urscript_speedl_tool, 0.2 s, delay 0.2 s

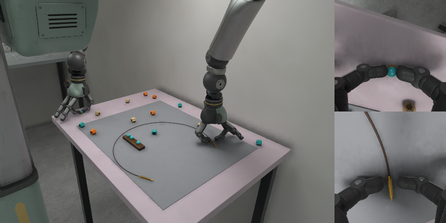R 176 483 766, 7 100 1, 97 -7 21, 15, tips 0 -17 129, 23 97 134, 0 15 130, -23 102 129. L -383 486 989, -4 100 -6, 62 7 78, 9, tips 0 16 129, 23 -102 130, 0 -10 131, -23 -101 130. Base. Camera 487, 1 43 90, 100 -2 0

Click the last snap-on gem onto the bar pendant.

speedl(in_tool([-0.001, 0.001, -0.001, 0.00, 0.00, 0.00]), a=5) # right
rq_move(225) # right
set_thumb([0.000, 0.000, 0.000]) # right
set_index([0.000, 0.000, 0.000]) # right
set_middle([0.000, 0.000, 0.000]) # right
set_ring([0.000, 0.000, 0.000]) # right
speedl(in_tool([-0.010, -0.004, -0.058, 0.00, 0.00, 0.00]), a=5) # left
rq_move(255) # left
set_thumb([0.000, 0.000, 0.000]) # left
set_index([0.000, 0.020, 0.017]) # left
set_middle([0.000, 0.000, 0.000]) # left
set_ring([0.000, 0.020, 0.016]) # left
set_base([0.000, 0.000, 0.00])
